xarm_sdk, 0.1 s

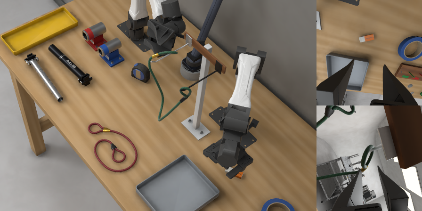R 270 104 382, 91 28 31, -29 -12 95, 42. L 232 466 139, 2 4 -100, -3 100 4, 75. Camera 1035 1000 1597, -40 -47 -79, -78 62 3
right.set_servo_cartesian([270.0, 104.3, 381.6, 72.1, -1.5, 107.4])
right.set_gripper_position(479)
left.set_servo_cartesian([231.9, 465.6, 138.8, 177.8, 1.2, -178.1])
left.set_gripper_position(850)

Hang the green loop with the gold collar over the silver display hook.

right.set_servo_cartesian([265.3, 84.4, 366.4, 76.0, -1.6, 107.2])
left.set_servo_cartesian([231.9, 465.6, 138.9, 177.8, 1.2, -178.2])
